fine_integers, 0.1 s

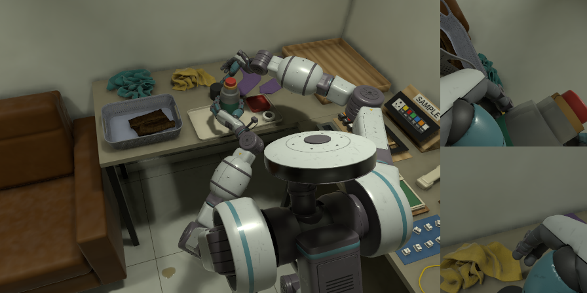R 1018 -43 941, 21 65 -73, 93 -36 -5, 97, tips 21 3 153, 30 119 155, 5 121 154. L 845 -19 920, 92 -40 0, -40 -92 -2, 79, tips 26 -10 154, 31 -109 155, 6 -109 154. Base. Camera -271 370 1890, 65 -20 -73, -28 -96 2
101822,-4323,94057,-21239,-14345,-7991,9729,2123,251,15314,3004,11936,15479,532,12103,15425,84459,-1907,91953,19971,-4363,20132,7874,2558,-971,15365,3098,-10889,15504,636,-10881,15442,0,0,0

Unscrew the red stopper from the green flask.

100485,-4801,97421,-23107,-13538,-6782,9513,2117,267,15309,3006,11731,15478,531,11839,15426,84618,-1925,91152,20051,-4253,19952,6396,2557,-6002,14273,2932,-7629,15137,580,-9005,15152,7,14,-1
